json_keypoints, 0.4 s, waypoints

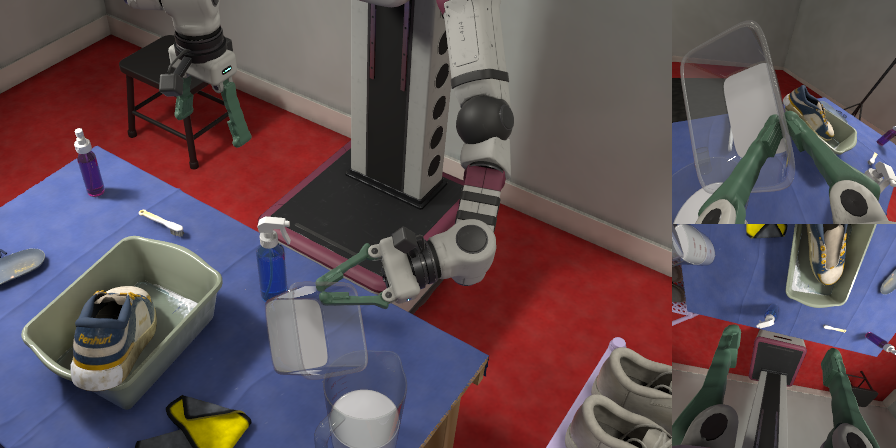R 522 74 407, 0 0 -100, 0 -100 0, 100. L 587 329 269, 76 -63 -15, -49 -71 51, 2. Camera 1158 787 1075, -58 -45 -68, -60 80 -1
{"right": {"points": [522.4, 74.3, 527.1, 522.4, 134.3, 407.1, 522.3, 14.3, 407.2]}, "left": {"points": [495.8, 404.2, 286.6, 582.2, 321.1, 274.5, 592.8, 336.6, 263.4]}}

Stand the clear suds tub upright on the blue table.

{"right": {"points": [522.3, 74.2, 527.2, 522.3, 134.2, 407.2, 522.3, 14.2, 407.2]}, "left": {"points": [495.3, 359.8, 321.2, 552.0, 268.3, 267.3, 565.2, 282.2, 261.2]}}
